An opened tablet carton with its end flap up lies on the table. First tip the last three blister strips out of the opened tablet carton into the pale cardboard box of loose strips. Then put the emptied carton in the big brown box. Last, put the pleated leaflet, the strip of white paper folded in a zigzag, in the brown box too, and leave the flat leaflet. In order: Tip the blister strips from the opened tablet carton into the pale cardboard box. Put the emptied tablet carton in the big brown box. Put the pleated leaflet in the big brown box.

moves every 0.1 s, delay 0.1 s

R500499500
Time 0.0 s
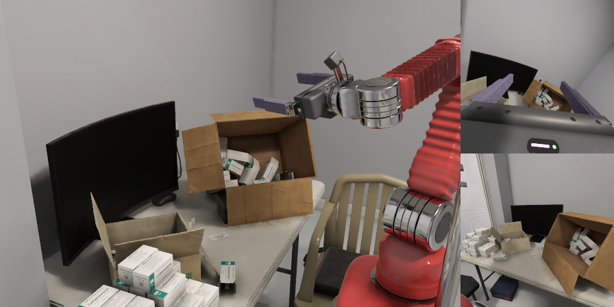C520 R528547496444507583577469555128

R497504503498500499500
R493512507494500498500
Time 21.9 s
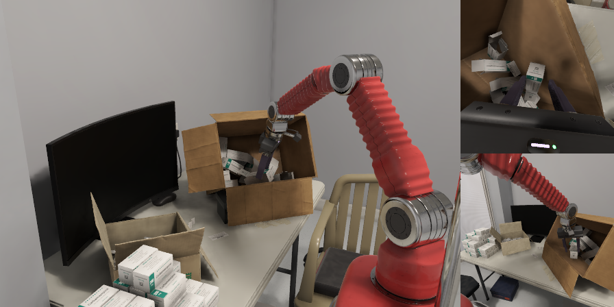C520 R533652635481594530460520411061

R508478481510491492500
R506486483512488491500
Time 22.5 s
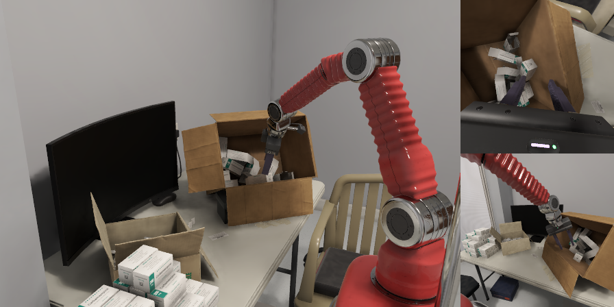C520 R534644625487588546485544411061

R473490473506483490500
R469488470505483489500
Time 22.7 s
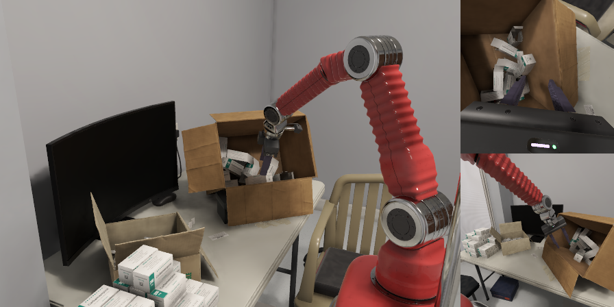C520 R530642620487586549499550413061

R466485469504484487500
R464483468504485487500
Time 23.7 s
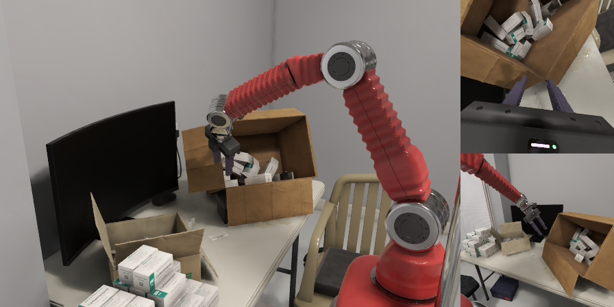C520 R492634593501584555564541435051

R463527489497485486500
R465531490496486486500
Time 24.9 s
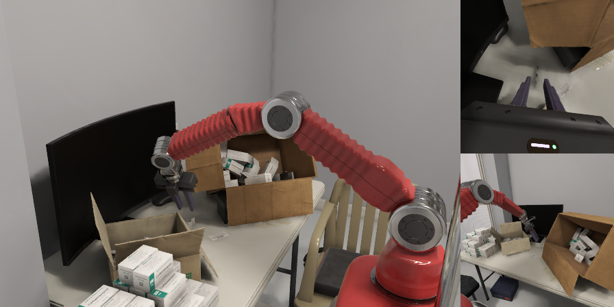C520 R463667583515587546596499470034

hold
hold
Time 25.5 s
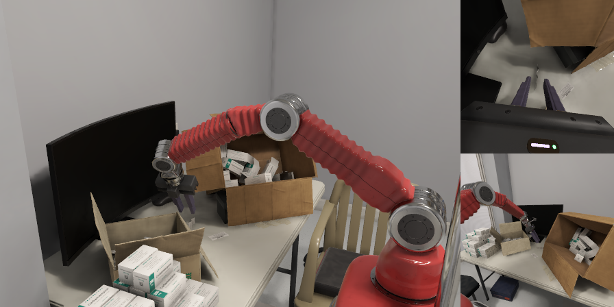C520 R463673586516587546596499471034

R506531515
R505527514
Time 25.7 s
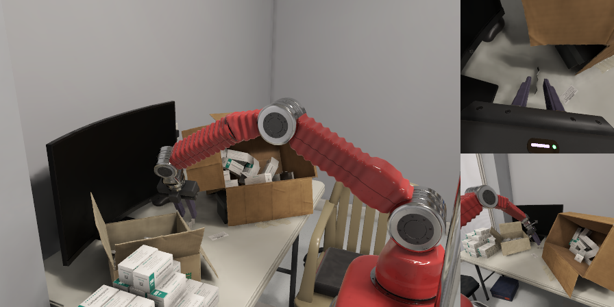C520 R464680589516587546595498470024

R504520511
R503514509
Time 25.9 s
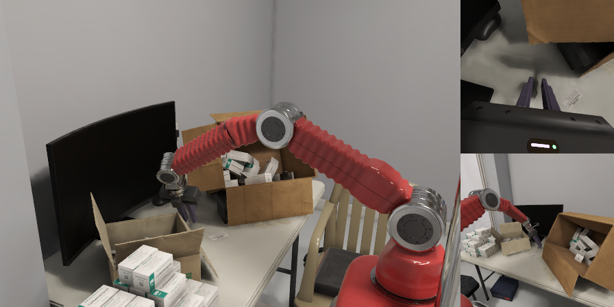C520 R465685591516587546595498470022

R502506505
hold
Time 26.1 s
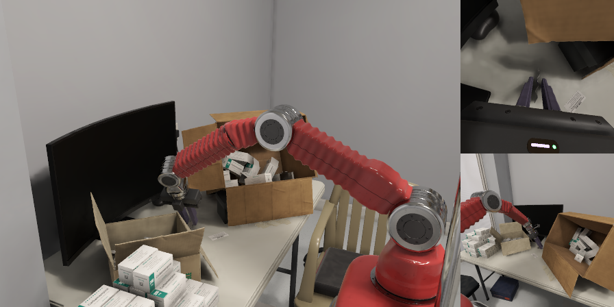C520 R466687592516587546595498470022

hold
R500499499500500501478
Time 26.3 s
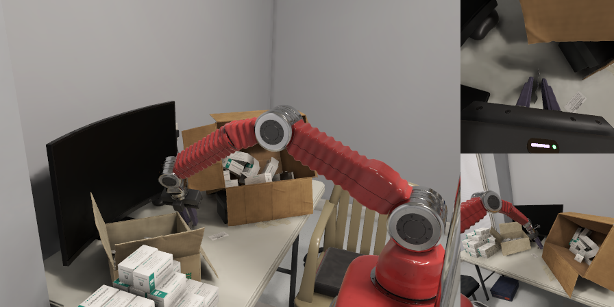C520 R466687593516587546596498470022

hold
hold
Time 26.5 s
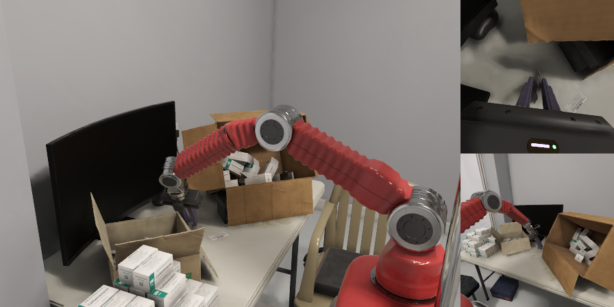C520 R466687592515587546596499470022

R501498500
hold
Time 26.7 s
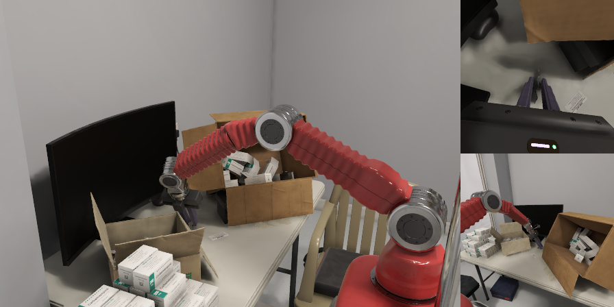C520 R466687592515587546596499470016

hold
hold
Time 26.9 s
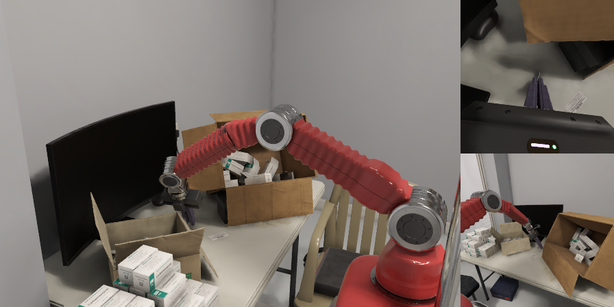C520 R466687593515587546596499470002

hold
R500497500
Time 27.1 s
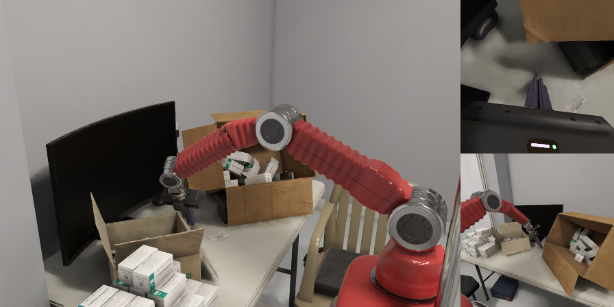C520 R466687593515587546596499470002

R500490499
R500481498
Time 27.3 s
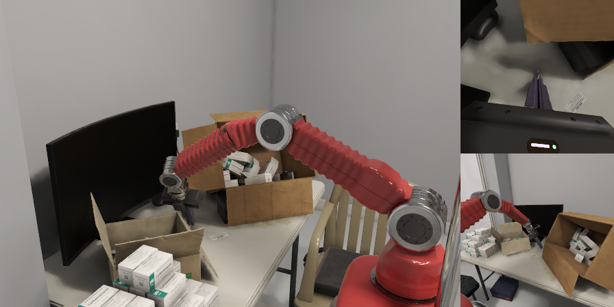C520 R466686593515587546596499470002

R499471496
R498466494
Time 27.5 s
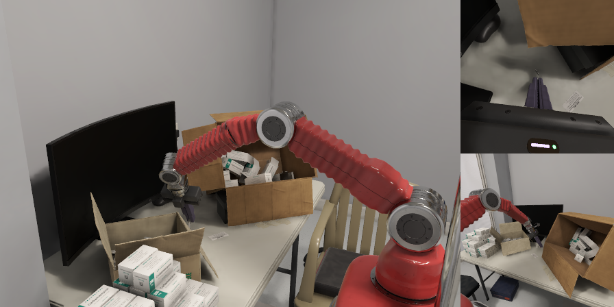C520 R465680592515587546596499471002

R497466492
R497470491
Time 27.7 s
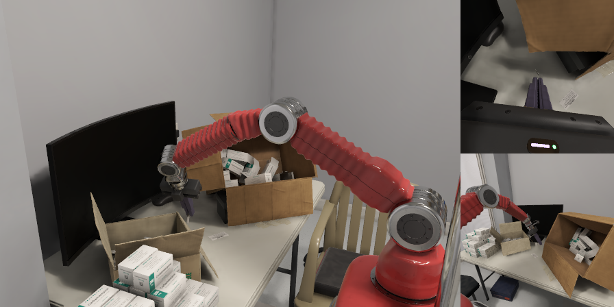C520 R465674590515587546596500471002

R498476491
R499482493
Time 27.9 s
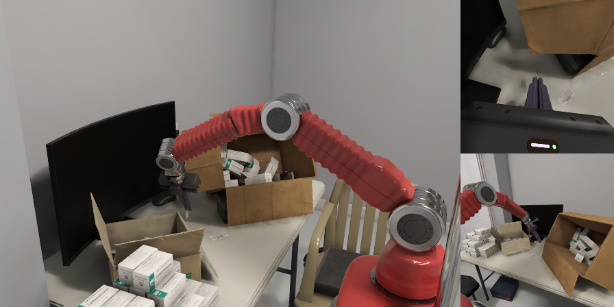C520 R464669588515587546596499471002

R500490496
hold
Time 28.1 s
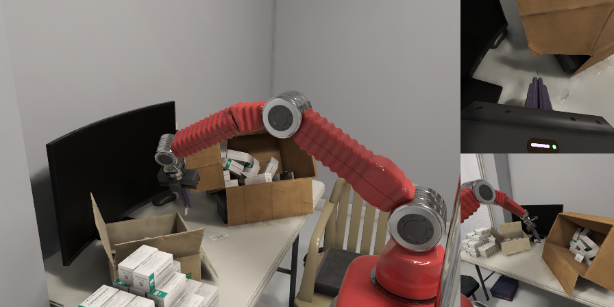C520 R464666587515587546596499470002

hold
hold
R509490496501500498500
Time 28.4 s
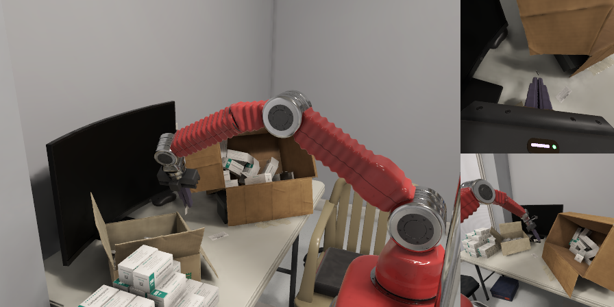C520 R464666587515587546596499470002

R519480492502500496500
R530470488502499495500
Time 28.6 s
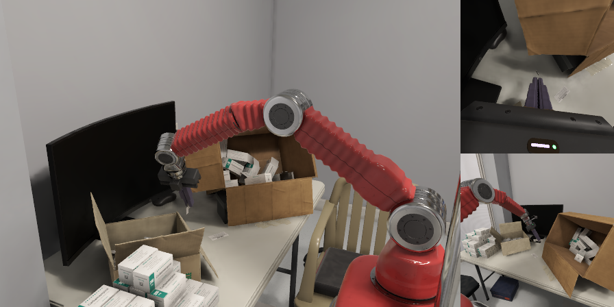C520 R466664586516587547596498471002

R539466488502500494500
R546463492503501495500
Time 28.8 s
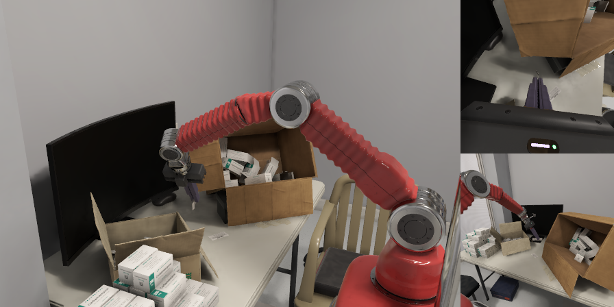C520 R475656584520585549596495471002

R549463498505502497500
R550467509506505501500
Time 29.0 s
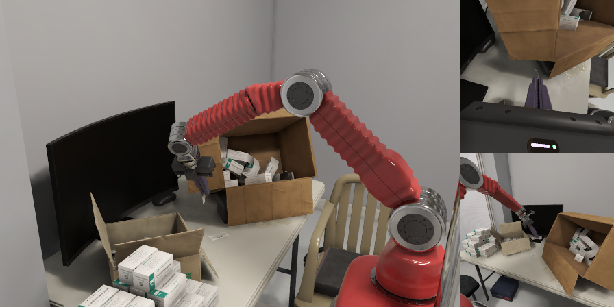C520 R482651583522583551595493471002

R548472520506507504500
R542480533507509509500
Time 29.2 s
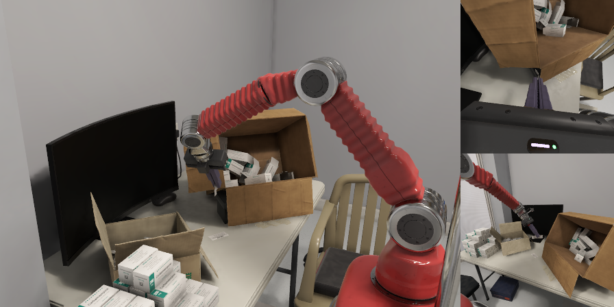C520 R494644587522581554594498466002

R536485542507510512500
R531492548507511515500
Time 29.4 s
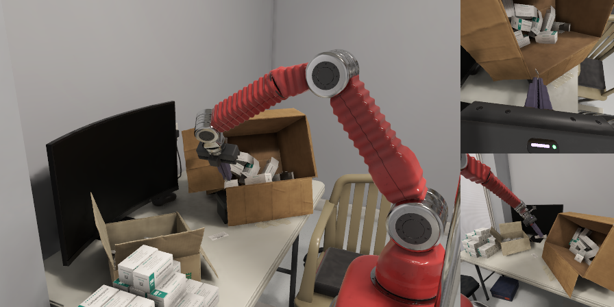C520 R500641592520580556592505461002

R529496551507512515500
R527503552506512514500
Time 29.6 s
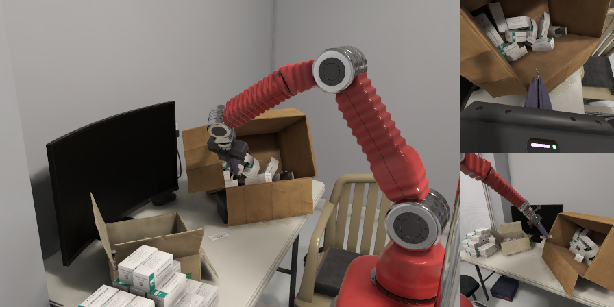C520 R508640605515579559586519452002

R525510552505512513500
R520519549504511510500
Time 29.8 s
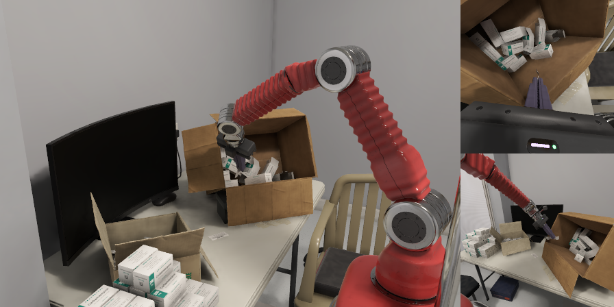C520 R512641613513579560581526447002

R515525544503510507500
R508530535502507504500
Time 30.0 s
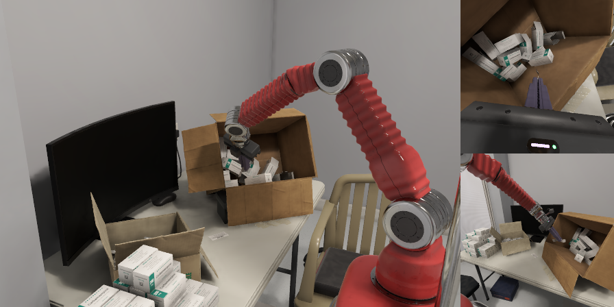C520 R516645623513579560575532442002

R502529526502504503538
R498525517
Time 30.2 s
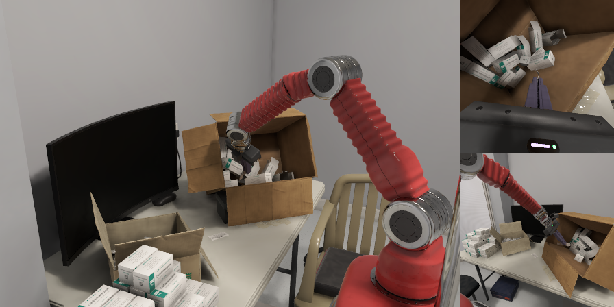C520 R517652630514578561571535439002

R497519511
R499510505500500500500
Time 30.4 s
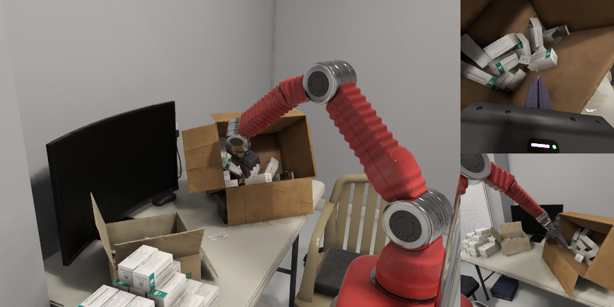C520 R517657633514578561570536438004

R500503501
hold
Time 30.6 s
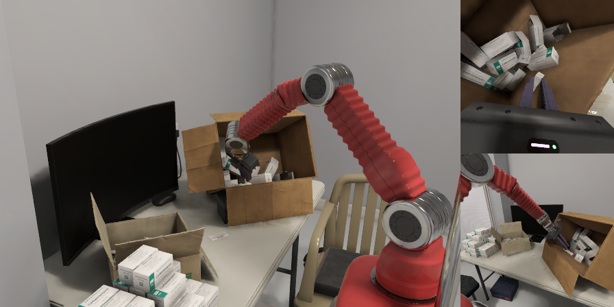C520 R516659634514578561570536438022

hold
hold
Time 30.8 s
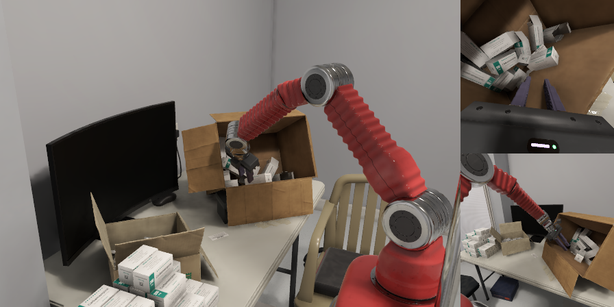C520 R516659634514578561570536438040

R500499500
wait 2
R501489493
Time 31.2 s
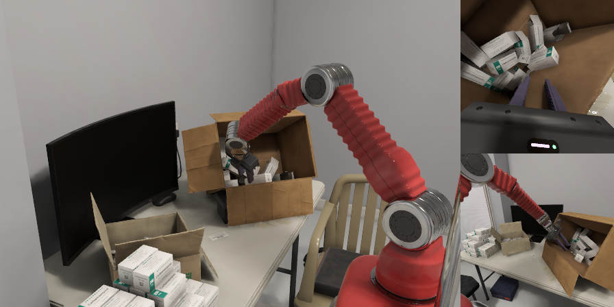C520 R516659634514578561570536438040

R501479486
R501468479501499500500
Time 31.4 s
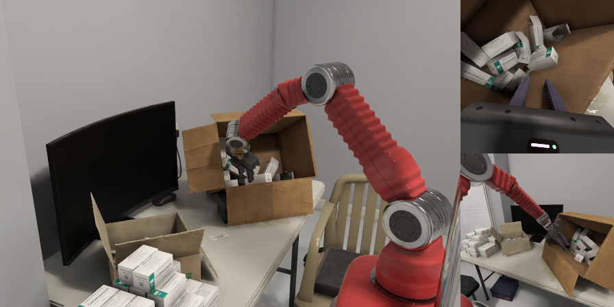C520 R516657632513578561570536439040

R502464476
R504458472501498499500
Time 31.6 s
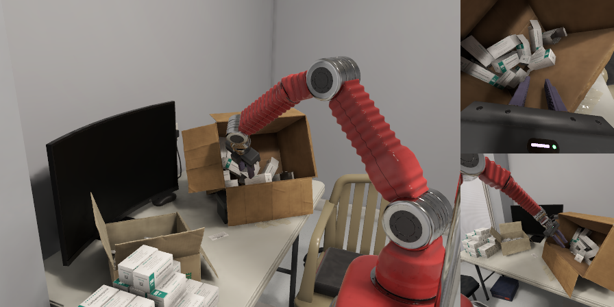C520 R517650628513578562571536439040

R507456470502498499535
R510455468503497499500
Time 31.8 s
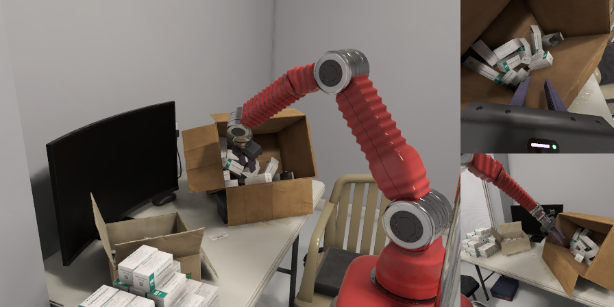C520 R518642622513577562572536441040

R511456467503497499500
R512461469502497499500
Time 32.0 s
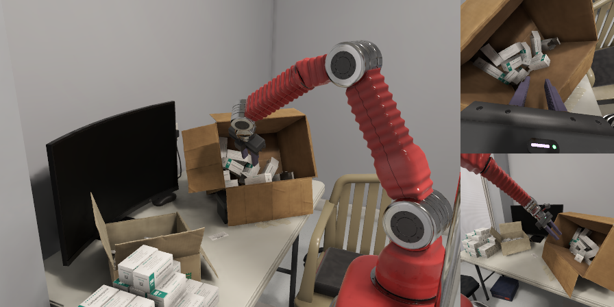C520 R520631614511575565574538444040

R511467473502498499500
R510475480501498499500
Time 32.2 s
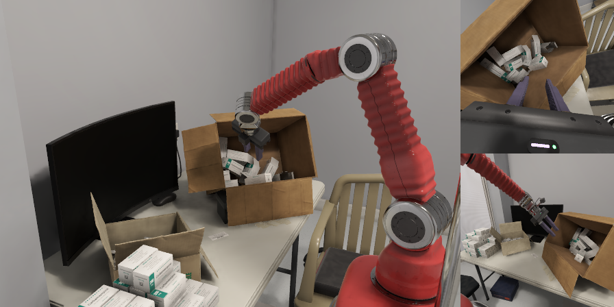C520 R522625609510574566575538446050

R508482485501499499500
R505490492
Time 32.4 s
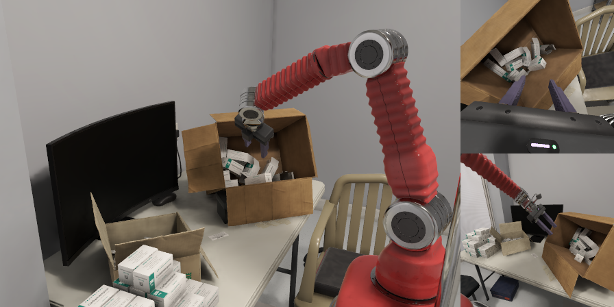C520 R524620605510573567576538447072

hold
R500499500
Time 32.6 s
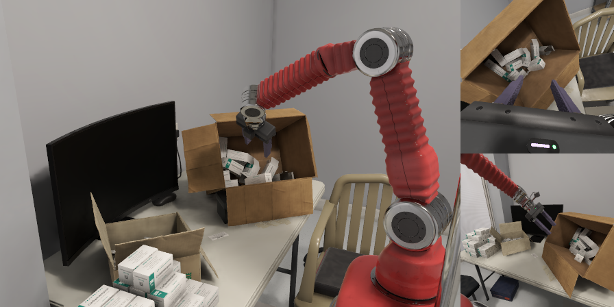C520 R524619604510573568576538447075

hold
hold
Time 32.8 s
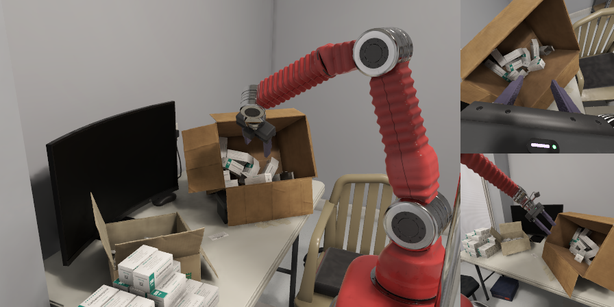C520 R524619604510573567576538447075

hold
hold
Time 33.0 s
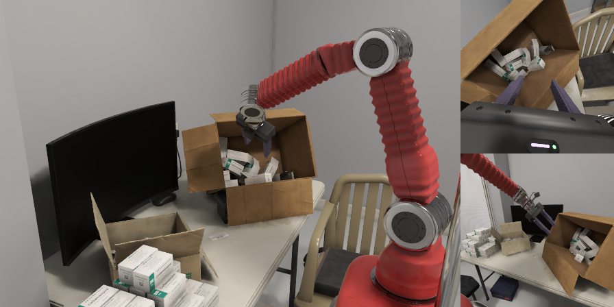C520 R524619604510573567576538447075

hold
hold
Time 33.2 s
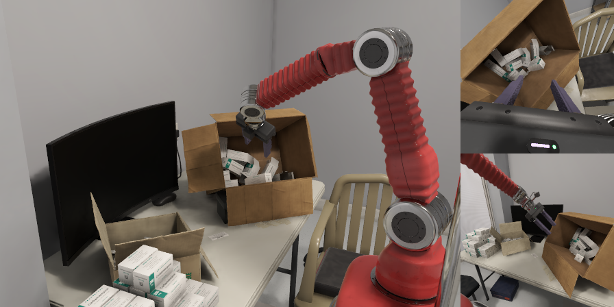C520 R524619604510573567576538447075

hold
hold
